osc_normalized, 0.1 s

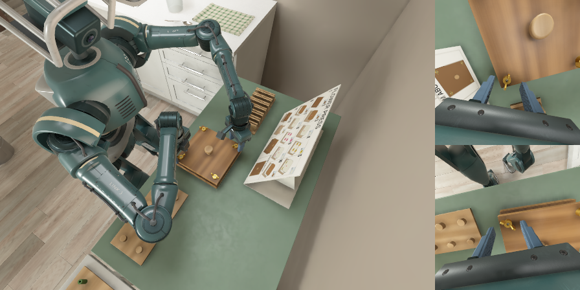R 280 -97 929, 0 0 -100, 38 93 0, 54. L 491 -19 928, -1 0 -100, -57 82 0, 54. Base. Camera 478 -495 1680, -7 52 -85, 99 12 -1

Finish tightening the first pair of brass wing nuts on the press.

[0.011, -0.067, 0.095, 0.002, -0.001, -0.097, 0.02, -0.015, 0.077, 0.090, 0.000, 0.000, 0.000, 0.02, 0.000, 0.000, 0.000]
